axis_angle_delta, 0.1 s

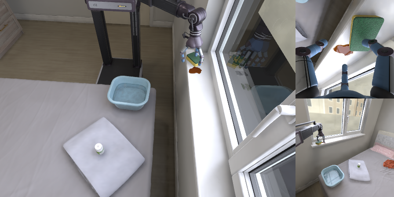R 577 615 503, 14 12 -98, -10 99 10, 97, tips 0 -57 147, 49 28 147, -49 28 147. Camera 1431 399 1198, -61 -3 -79, -7 100 2

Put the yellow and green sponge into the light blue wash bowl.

position: -2.9 1.8 0.0; gripper: 9.8; index: 0.0 0.0 0.0; middle: -0.1 0.0 0.0
